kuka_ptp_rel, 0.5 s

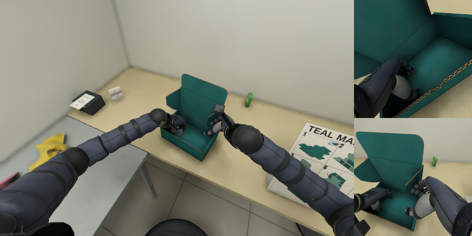R joints 31 37 -49 128 14 -83 103, 500 -88 164, 25 53 -81, 87 -49 -5, 45, tips 15 16 124, 20 75 125, 4 78 125, -13 78 121, -27 80 109. L joints 42 25 -60 87 38 -56 17, 569 48 18, 0 0 -100, -81 58 0, 46, tips 15 -16 125, 21 -78 126, 4 -78 125, -13 -78 122, -27 -80 109. Torso joints 735. Base. Head 6 49. Camera 125 8 644, 65 7 -75, 10 -99 0

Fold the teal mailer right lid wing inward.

R: PTP_REL {A1 -1.48, A2 3.80, A3 -1.62, A4 8.92, A5 -2.47, A6 -6.63, A7 1.38}
R: GRIP(46.8)
R: SET_index({index_x 0.6, index_y 1.4, index_z 0.0})
L: PTP_REL {A1 0.01, A2 0.12, A3 0.06, A4 0.01, A5 0.20, A6 0.07, A7 -0.12}
L: GRIP(48.9)
L: SET_index({index_x 0.3, index_y -1.4, index_z -0.5})
L: SET_middle({middle_x -1.0, middle_y 0.2, middle_z -0.1})
